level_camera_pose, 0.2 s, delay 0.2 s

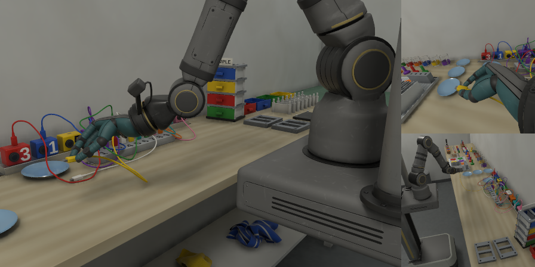R -215 200 587, -60 57 -56, -68 0 73, 3, tips 13 28 104, 13 51 105, 6 37 56. Base. Camera 326, 0 26 96, 100 0 0
R446550397440557444432500573003t500500500i500500500m500500500 B500500500

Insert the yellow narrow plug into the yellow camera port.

R446547397440557444432500573000t500503499i500497499
